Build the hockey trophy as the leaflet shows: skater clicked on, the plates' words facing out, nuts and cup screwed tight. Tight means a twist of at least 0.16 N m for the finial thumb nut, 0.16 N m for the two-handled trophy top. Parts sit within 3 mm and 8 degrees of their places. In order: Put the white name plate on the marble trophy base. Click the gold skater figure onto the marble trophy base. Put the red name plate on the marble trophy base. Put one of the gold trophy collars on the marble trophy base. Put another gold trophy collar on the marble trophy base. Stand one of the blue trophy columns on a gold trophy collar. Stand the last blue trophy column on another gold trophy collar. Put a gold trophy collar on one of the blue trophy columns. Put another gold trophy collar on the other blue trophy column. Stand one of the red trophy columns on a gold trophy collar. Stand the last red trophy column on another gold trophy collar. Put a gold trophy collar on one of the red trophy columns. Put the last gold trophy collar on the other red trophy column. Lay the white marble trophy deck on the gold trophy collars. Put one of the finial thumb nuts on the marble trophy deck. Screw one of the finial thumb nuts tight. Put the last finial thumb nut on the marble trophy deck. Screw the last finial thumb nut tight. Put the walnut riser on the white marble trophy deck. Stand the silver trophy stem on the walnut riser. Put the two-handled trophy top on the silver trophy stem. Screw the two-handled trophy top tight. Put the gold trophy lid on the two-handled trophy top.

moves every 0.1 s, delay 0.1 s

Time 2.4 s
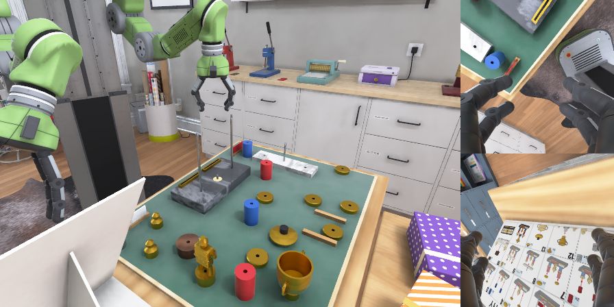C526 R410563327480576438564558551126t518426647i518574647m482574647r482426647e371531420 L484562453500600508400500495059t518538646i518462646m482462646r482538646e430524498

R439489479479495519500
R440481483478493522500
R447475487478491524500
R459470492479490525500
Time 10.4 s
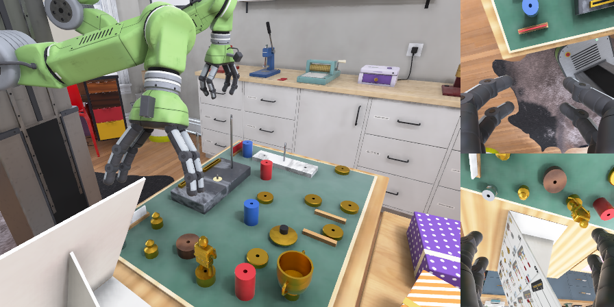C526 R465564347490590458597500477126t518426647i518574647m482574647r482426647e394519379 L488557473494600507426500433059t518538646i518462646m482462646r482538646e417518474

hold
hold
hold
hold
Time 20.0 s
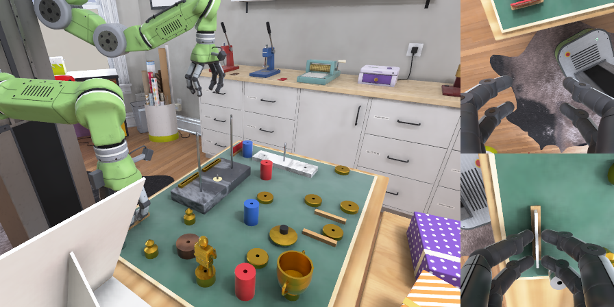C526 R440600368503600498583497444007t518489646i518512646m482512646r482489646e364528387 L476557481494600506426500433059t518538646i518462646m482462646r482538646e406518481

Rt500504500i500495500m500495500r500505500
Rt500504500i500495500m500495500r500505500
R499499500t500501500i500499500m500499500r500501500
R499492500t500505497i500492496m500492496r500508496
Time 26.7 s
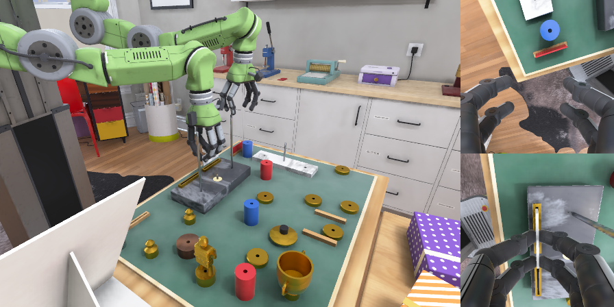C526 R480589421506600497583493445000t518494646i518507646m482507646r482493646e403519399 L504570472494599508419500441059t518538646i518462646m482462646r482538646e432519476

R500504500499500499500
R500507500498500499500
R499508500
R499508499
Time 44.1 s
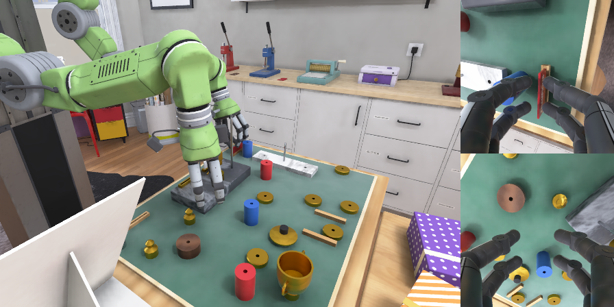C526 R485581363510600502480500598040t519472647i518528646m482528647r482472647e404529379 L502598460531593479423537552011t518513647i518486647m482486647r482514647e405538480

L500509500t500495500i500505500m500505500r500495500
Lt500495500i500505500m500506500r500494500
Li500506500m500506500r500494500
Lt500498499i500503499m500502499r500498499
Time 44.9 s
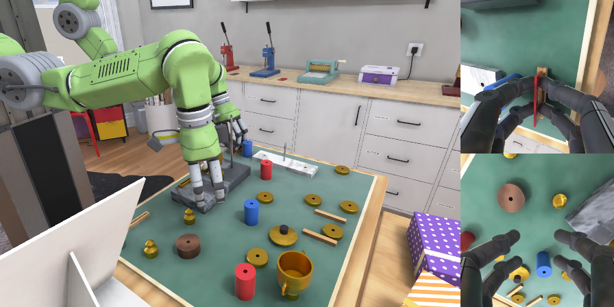C526 R485581363510600502480500598040t519472647i518528646m482528647r482472647e404529379 L501600461531593479423537552000t518508646i518493646m482493646r482508646e405539480

L499474498502500503500i500517492m500517492
L496472493503500505500m500516492
L488473480504498506500i500516492
L479479466504497506500
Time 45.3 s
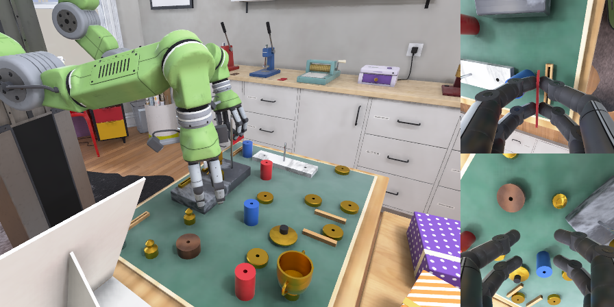C526 R485581363509600502480500598040t519472647i518528646m482528647r482472647e404528379 L501589458526595482421532552000t518507646i518494645m482494645r482508646e407536480

L472485455504496506500
L468489449503496506500
L466493447503498505500
L466495446503499505500
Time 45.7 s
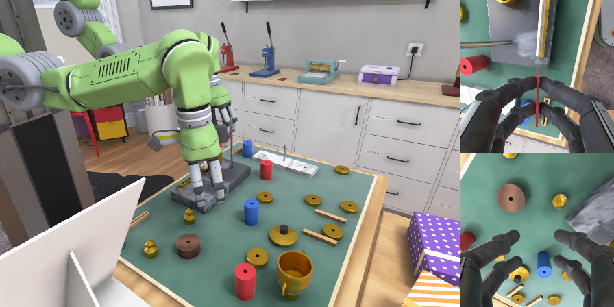C526 R485581363509600502480500598040t519472647i518528646m482528647r482472647e404529379 L489582438519597489416522549000t518507646i518494645m482494645r482507646e407532477

L466498446502501506500
L467500447502503506500
L468502450502504505500
R499500500 L471503454502504505500
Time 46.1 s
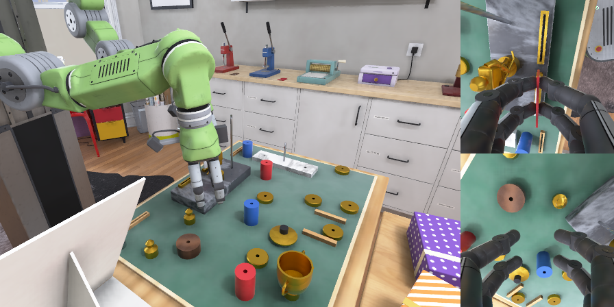C526 R485581363509600502480500598040t519472647i518528646m482528647r482472647e404528379 L476581415512599493416514552000t518507646i518494645m482494645r482507646e409529471

L478507467502503505500
L487511481502502504500
L494515491501501503500
L498517498
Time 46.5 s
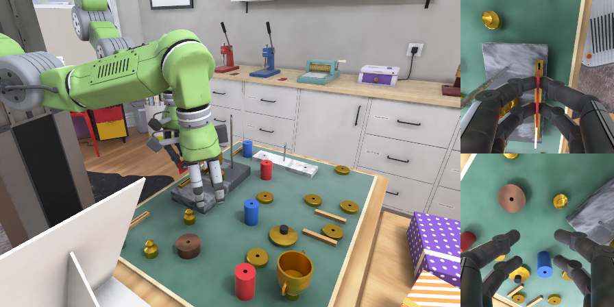C526 R485581363510600502480500598040t519472647i518528646m482528647r482472647e404528379 L468585402506600497417507555000t518507646i518494645m482494645r482507646e413527463

L499512501500500501500
hold
Lt500486493m500515493r500481490
hold
hold
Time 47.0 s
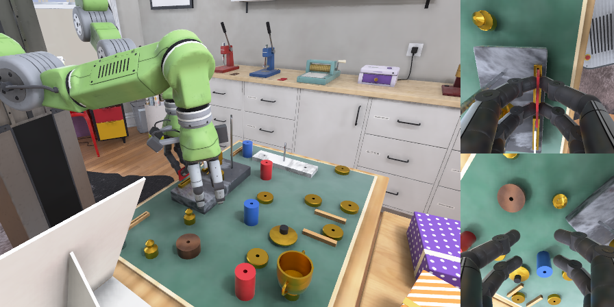C526 R485581363510600502480500598040t519472647i518528646m482528647r482472647e404528379 L468589402504600497417505555000t518507646i518494645m482494645r482507646e414528462

hold
L500501501
hold
L500501501
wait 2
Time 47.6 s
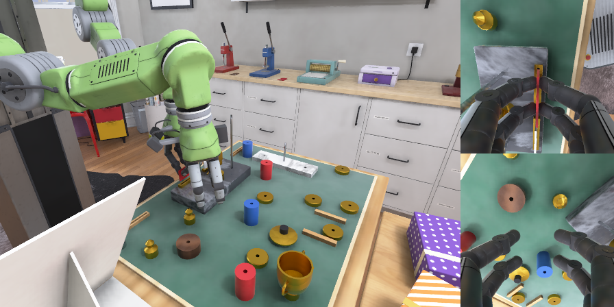C526 R485581363510600502480500598040t519472647i518528646m482528647r482472647e404528379 L468589402504600497417505555000t518507646i518494645m482494645r482507646e414528462

L499503501499501498500
L499505501498501497500
L499507501
L499508501
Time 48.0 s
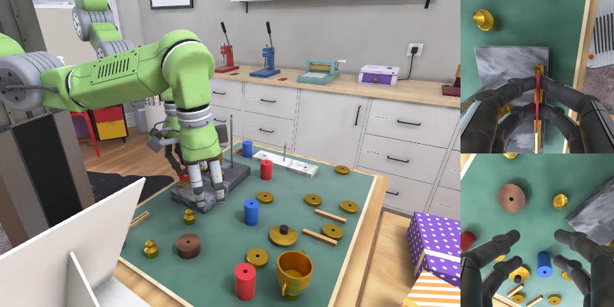C526 R485581363510600502480500598040t519472647i518528646m482528647r482472647e404528379 L468590402507600495418508556000t518507646i518494645m482494645r482507646e413529463

L500508501
L500507501
L500505500
L500502500
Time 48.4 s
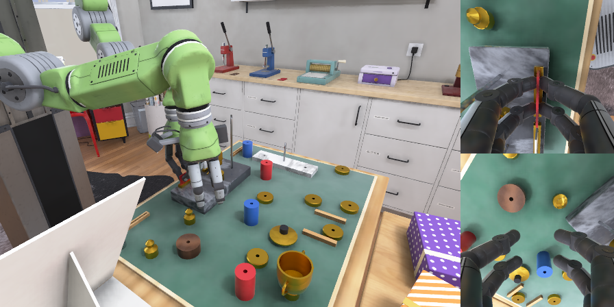C526 R485581363510600502480500598040t519472647i518528646m482528647r482472647e404528379 L468593402507600495418508556000t518507646i518494645m482494645r482507646e412530463

L500500500
hold
hold
Lt500493496i500508496m500507497r500490495
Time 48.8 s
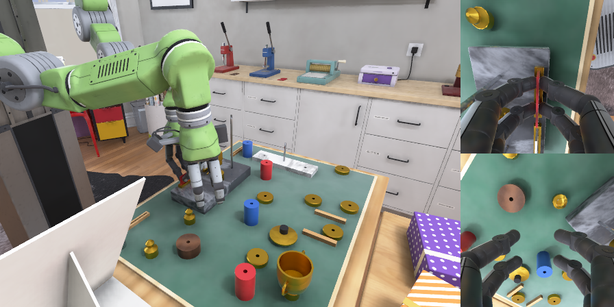C526 R485581363510600502480500598040t519472647i518528646m482528647r482472647e404528379 L468593402507600495418508556000t518507646i518494645m482494645r482508646e413530463

Lt500499500i500501500m500501500r500499500
Lt500501500i500499500m500499500r500501500
Lt500501500i500499500m500499500r500501500
Lt500502499i500498499m500498499r500502499
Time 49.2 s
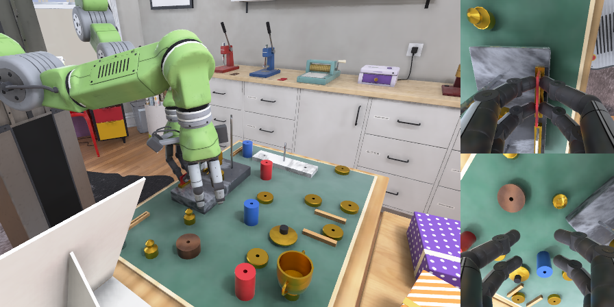C526 R485581363510600502480500598040t519472647i518528646m482528647r482472647e404528379 L469593402507600495418508556001t518509647i518492646m482492646r482510647e413530462

Lt500502500i500497500m500497500
Lt500507500i500492500m500492500r500507500
Li500493501m500493501
hold
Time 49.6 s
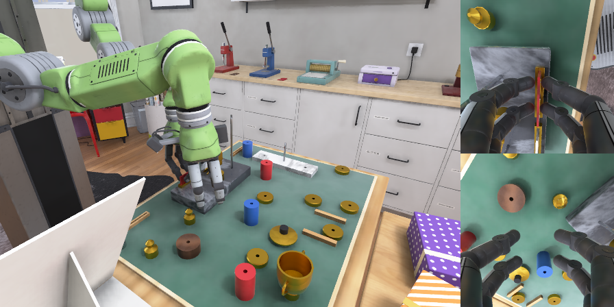C526 R485581363510600502480500598040t519472647i518528646m482528647r482472647e404528379 L469593402507600495418508556010t518514647i518487646m482487646r482513646e413530462

Li500497501m500497501
hold
hold
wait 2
R500495502501497498500t499495500i500505500m500505500r500495500 L499492500500501500500e501500500
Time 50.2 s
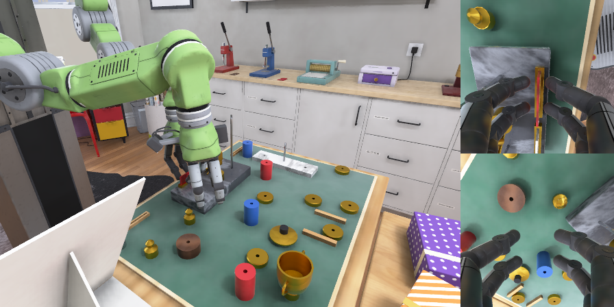C526 R485581363510600502480500598040t519472647i518528646m482528647r482472647e404528379 L469593402507600495418508556017t518517646i518483647m482483647r482517647e413530463

R503491506501494495500t499492500i500507500m500507500r500492500 L499483501500503500500e501497499
R511493515502490492500t500493500 L499475502501508500500e502493498
R520497525503486490500 L500470506503513499500e502490499
R530503535504483488500 L502469520505515498500e499491505
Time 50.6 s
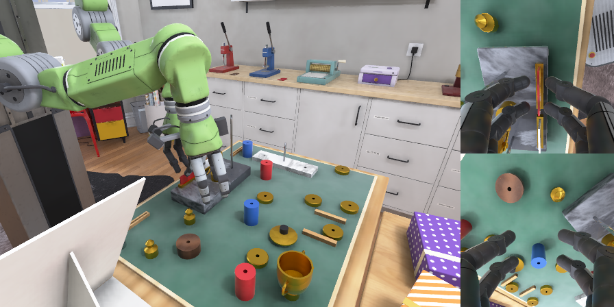C526 R488578366516599505471500596052t518466647i518534646m482534647r482466647e403529379 L469586402507600495421508561017t518517646i518483647m482483647r482517647e413529463

R539508540506481486500e506503503 L505471535506516498500e495494512
R544516539507481486500 L511478545506518498500
R546522533507483487500 L519487549506519497500
R543526527507486488500 L529500545505520499500
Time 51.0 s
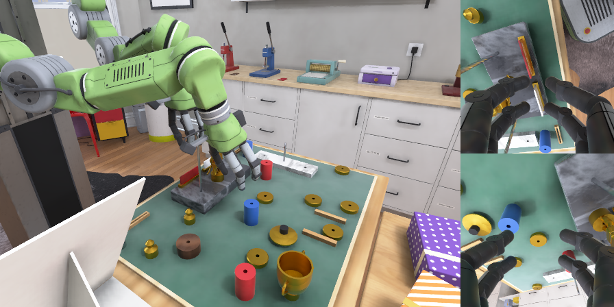C526 R503582383530593520446499584055t519465647i518535646m482535647r482465646e408530381 L471574415510600500439506579017t518517646i518483647m482483647r482517647e410526468

R537526520506489490500 L537511538503521500500
R524522512505492493500 L539517531503521501500
R512515506504495495500 L536518524502518501500
R503508502 L526514517501513500500
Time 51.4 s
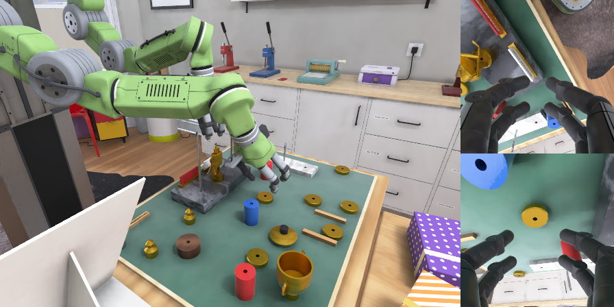C526 R519592393536587535432499573055t519465647i518535646m482535647r482465646e420527380 L485577433510599502466502594017t518517646i518483647m482483647r482517647e414529471

R499502500 L515510512501509500500
R498500500500500499500 L507505507
hold
hold
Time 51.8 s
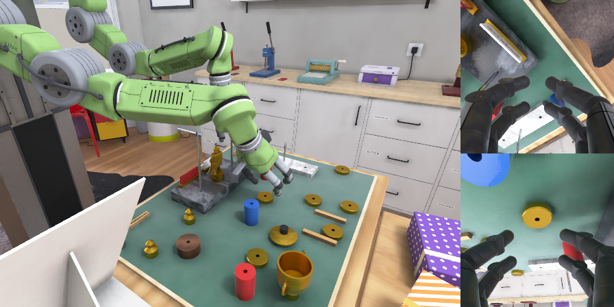C526 R521594394538585537430500572055t519465647i518535646m482535647r482465646e421527380 L494581439509600501480500598017t518517646i518483647m482483647r482517647e419531470

hold
hold
hold
hold
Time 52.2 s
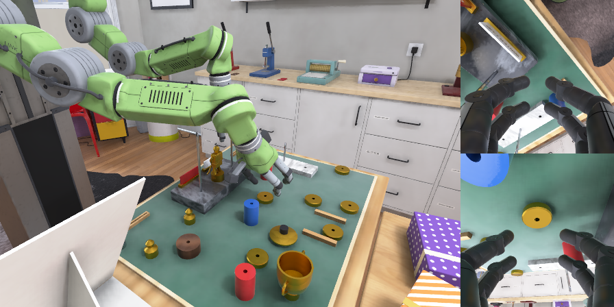C526 R521594394538585537430500572055t519465647i518535646m482535647r482465646e421527380 L494581439509600502480500598017t518517646i518483647m482483647r482517647e419531470

R499500500
hold
hold
R499505501
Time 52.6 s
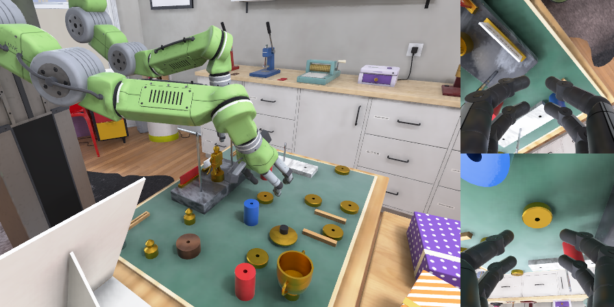C526 R521594394538585537430500572055t519465647i518535646m482535647r482465646e421527380 L494581439509600502480500598017t518517646i518483647m482483647r482517647e419531470

R499510502
R499512501
R499513500
R499512500
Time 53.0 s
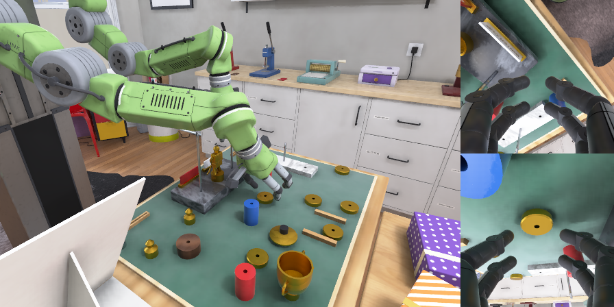C526 R521598394538585537430500572055t519465647i518535646m482535647r482465646e422527380 L494581439509600502480500598017t518517646i518483647m482483647r482517647e419531470

R498510500
R498507500
hold
hold
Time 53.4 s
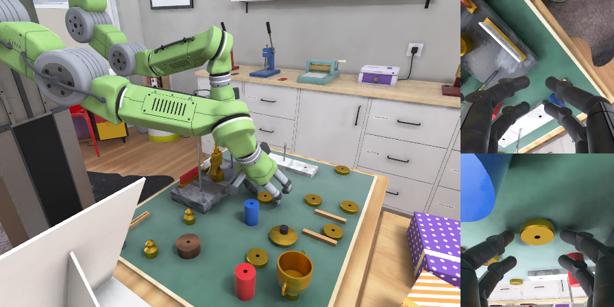C526 R521601394538585537430500572054t519465647i518535646m482535647r482465646e423527380 L494581439509600502480500598017t518517646i518483647m482483647r482517647e419531470

hold
Rt500503500i500498500m500497500r500503500
R499502501499500500500t500509500i500492500m500491500r500508500
Rt500502500i500499500m500498500r500501500
Rt500511497i500483497m500485496r500515497
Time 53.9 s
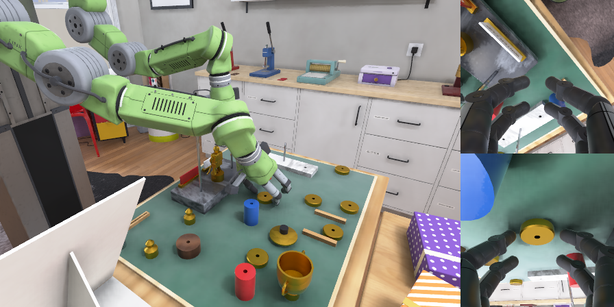C526 R521601394538585536430500572049t519469647i518535646m482531647r482469647e423527380 L494581439509600502480500598017t518517646i518483647m482483647r482517647e419531470

Rt500519494i500469491m500473490r500528491
R499501500t500525491i500461486m500466486r500535486
R499491500t500521493i500470489m500477491r500523491
R499479500t500517495i500477493m500496500r500504500
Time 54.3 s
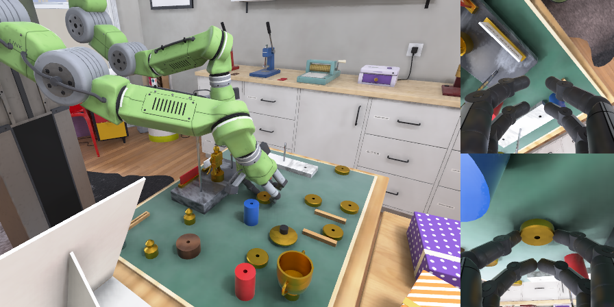C526 R520601394538585536430500572035t519475645i518525645m482506638r482494638e423527380 L494581439509600502480500598017t518517646i518483647m482483647r482517647e419531470

R499465500t500510498i500487498m500507505r500493505
R498453500t500507499i500490499m500510505r500490505
R495444500501499500500t500506499m500509504
R490440500501498500500t500505499i500491498m500507502r500493502
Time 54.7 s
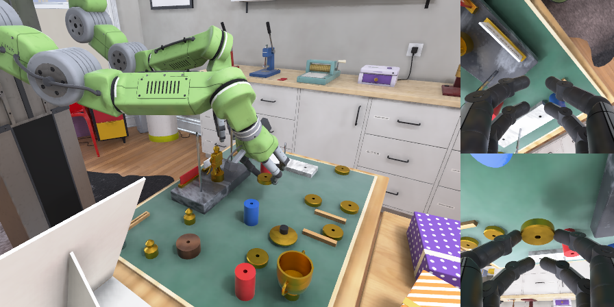C526 R520584394538585536431501572036t519475646i518527647m482512643r482487643e420527381 L494581439509600502480500598017t518517646i518483647m482483647r482517647e419531470

R477445498500495500500t500505499i500493498m500505501r500495501
R462453496500491501500t500504499m500504501r500495501
R450463496501488501500t500505499r500497501
R444470497501486501500t500507498i500491498m500499500r500501500
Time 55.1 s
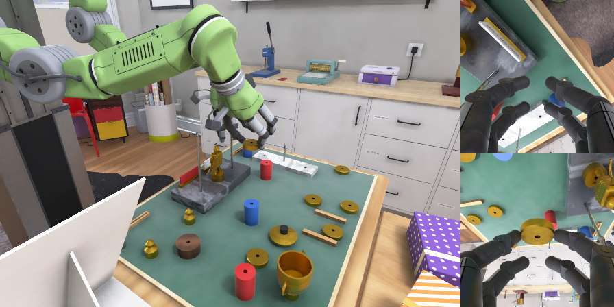C526 R508561393536585539425501566037t519474646i518527646m482518645r482481645e413526380 L494581439509600502480500598017t518517646i518483647m482483647r482517647e419531470

R443474501500485501500t500508498i500489498m500497499r500504499
R447474505500483501500
R459480506501485501500r500502499
R472489506501487502500t500506498i500490497
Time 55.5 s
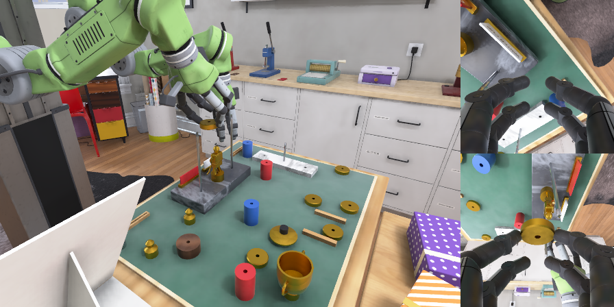C526 R485549393527585546412502548036t519475646i518527647m482516644r482484644e399526380 L493581439509600502480500598017t518517646i518483647m482483647r482517647e419531470

R485501504500491502500i500491498m500501501r500498501
R495510501500494501500t500505499m500502501
R498509500t500504499i500493498m500503501r500496501
R499504500501499501500i500495499m500504501r500496501
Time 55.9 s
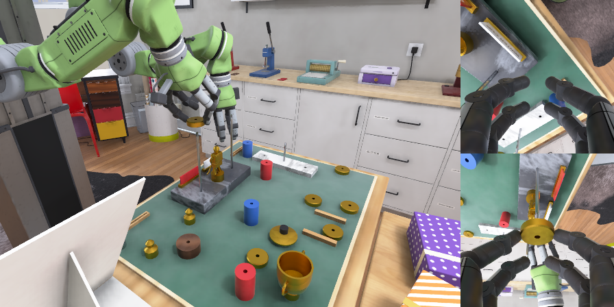C526 R479550394521585548407501538037t519474646i518527647m482517645r482482645e396525380 L494581439509600502480500598017t518517646i518483647m482483647r482517647e419531470

hold
hold
R498500501
hold
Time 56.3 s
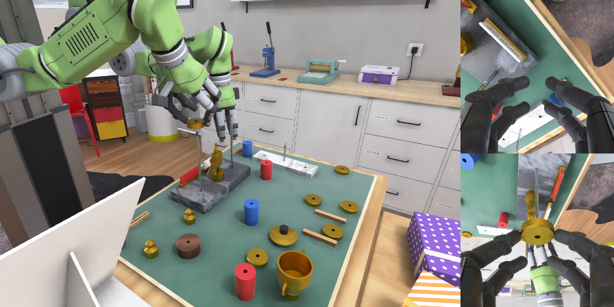C526 R479550394520585549407500537037t519474646i518527647m482520645r482479646e396525380 L494581439509600502480500598017t518517646i518483647m482483647r482517647e419531470

R499502500
R500504500
R499507501499500500500
R499511501
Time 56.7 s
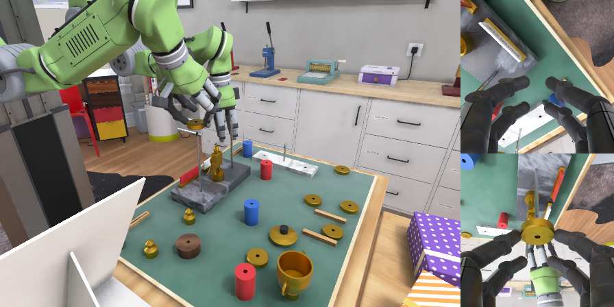C526 R479551394520585549407500537037t519474646i518527647m482520645r482479646e396525380 L494581439509600502480500598017t518517646i518483647m482483647r482517647e419531470

R499513501
R499513500
R498511500
hold
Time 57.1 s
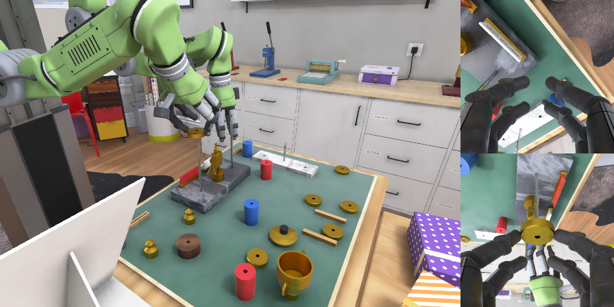C526 R479556394520585549407500537037t519474646i518527647m482520645r482479646e395527380 L494581439509600502480500598017t518517646i518483647m482483647r482517647e419531470

Ri500493498m500499499r500501499
Rt500505499i500492498m500498499r500502499
Rt500506499i500490498m500497499r500503499
R499503500t500509498i500488497m500494499r500505499
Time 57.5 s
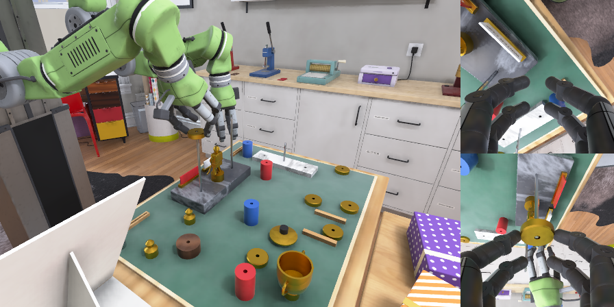C526 R479556394520585548407501537037t519474646i518527646m482519645r482480645e395528380 L494581439509600502480500598017t518517646i518483647m482483647r482517647e419531470

R500503500t500510497i500486496m500493498r500506498
R500503500
Rt500506498i500490497m500501500r500499500
R499500500t500503499i500494499m500507502r500493502
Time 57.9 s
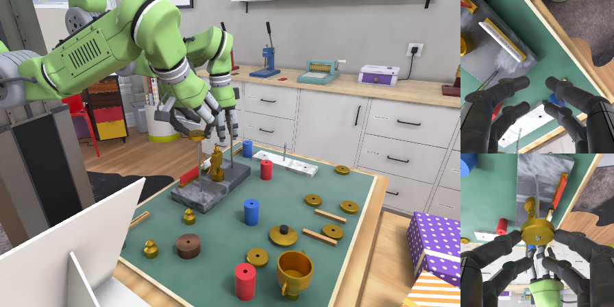C526 R479557394520585548407500537036t519475646i518527646m482513643r482486643e395528380 L494581439509600502480500598017t518517646i518483647m482483647r482517647e419531470

hold
hold
Ri500494499
R499501500t500505499i500493498r500501500
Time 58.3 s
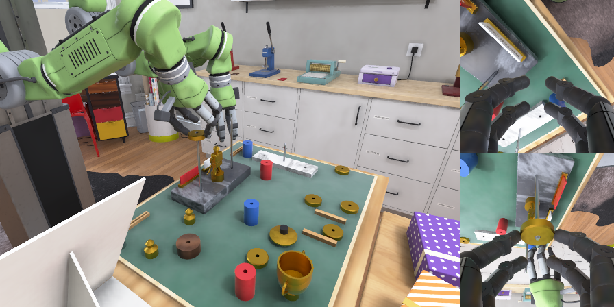C526 R479557394520585548407500537037t519474646i518527647m482519645r482479645e395528380 L494581439509600502480500598017t518517646i518483647m482483647r482517647e419531470

Ri500492498m500499500
R499503500
R499514500
R499526501
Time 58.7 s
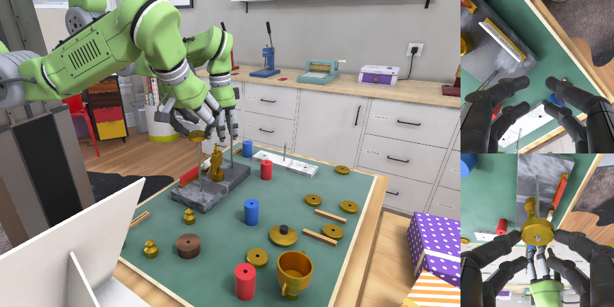C526 R479558394520585548407500537037t519474646i518527647m482519645r482480645e395528380 L494581439509600502480500598017t518517646i518483647m482483647r482517647e419531470

R499537501i500493498
R499543500500500500500
R498546500t500506499i500491498m500498500r500502500
R498545501t500507498i500490497m500497499r500503499
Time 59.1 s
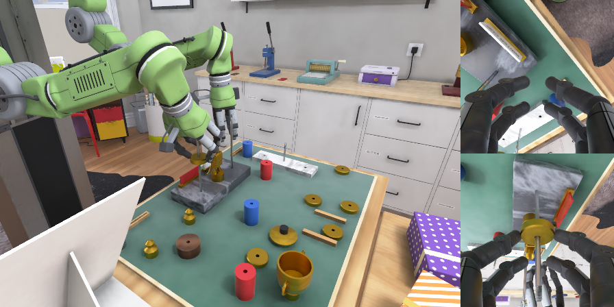C526 R479575394519585549407499537037t519474646i518527646m482519645r482480645e393534381 L494581439509600502480500598017t518517646i518483647m482483647r482517647e419531470

R498540501t500508498i500489497m500496499r500504499
R498534501i500488497
R498525500i500489497
R498516500t500507498i500490498m500501500r500499500
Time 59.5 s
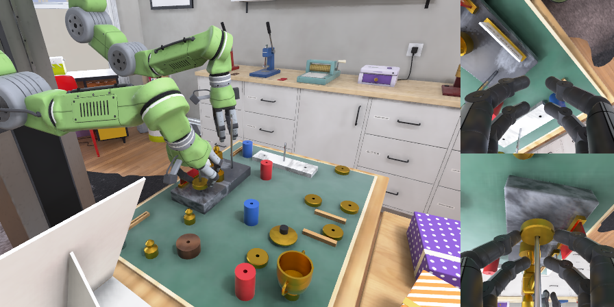C526 R479591394519585549407500537036t519474646i518527646m482515644r482484644e392538381 L494581439509600502480500598017t518517646i518483647m482483647r482517647e419531470

Rt500506498i500492498m500502500
R499502501t500505499i500493499m500503501r500497501
Rt500505499i500494499m500504501r500497501
Ri500495499m500504501r500496501
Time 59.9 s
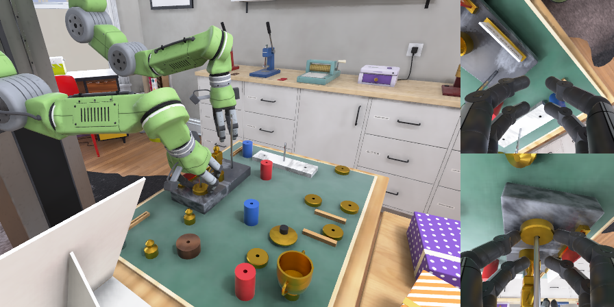C526 R479594394519585549407500537037t519474647i518527646m482517645r482482645e391539381 L494581439509600502480500598017t518517646i518483647m482483647r482517647e419531470

Rt500504499i500496499m500502500r500498500 L499500500500501499500t500503500i500497500m500497500r500503500
Rt500501500i500499500m500499500r500501500 L501495501500503499500t500508500i500492500m500491500r500508500
Rt500499500i500501500 L503489502500506499500t500514500i500486500m500486500r500513500
Rt500499500i500501500m500499500r500501500 L511485505500515496500t500516500i500484500m500484500r500516500
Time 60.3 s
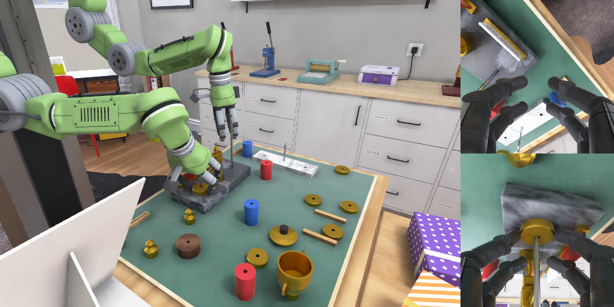C526 R479593394519585549407500537038t519473647i518527647m482519645r482480645e391539381 L494579439510599501483500599027t518522647i518479647m482479647r482521647e419531470

Rt500498500i500502500m500501500r500498500 L518484508500525492500t500511500
Rt500498500i500503500m500503500r500497500 L524484507499532490500
R498500499t500495500i500506500m500508500r500492500 L527483503498535489500
R495495494t500493500i500507500m500514501r500487501 L530481492496535488500
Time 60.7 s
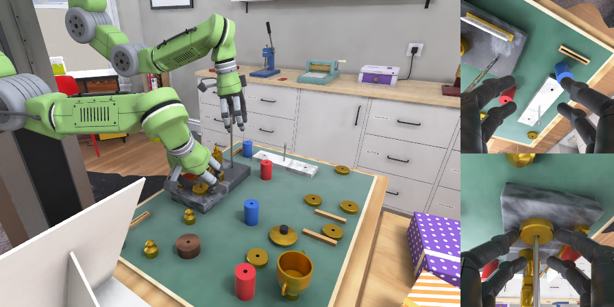C526 R479593394519585549407500537043t519471647i518530647m482520645r482479645e391539381 L503572441521598494522501597054t518535647i518465647m482465647r482535647e420531472

R491490488t500495500i500504500m500513501r500488501 L531481482495534488500
R490488483500501500500m500509501 L528489478494529489500
R492487478500503500500r500496501 L522501478494523491500
R497488468500509500500 L514520485495515494500
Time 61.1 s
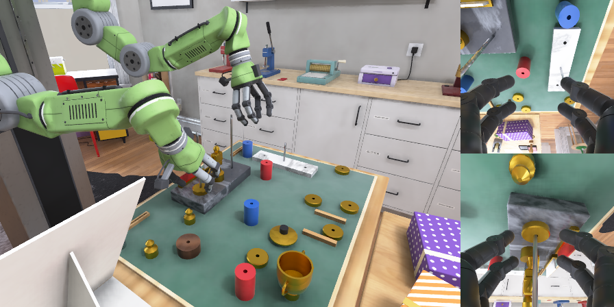C526 R476589388521585548408500539054t519465647i518535647m482533646r482467646e389539380 L517566434529592475564500577054t518535647i518465647m482465647r482535647e427531471

R505487458499516501500m500501500 L506536492497508497500
R511488455497521502500r500499500 L501537497
R515488458495524503500 L499529500
R514491470495522504500 L498516501
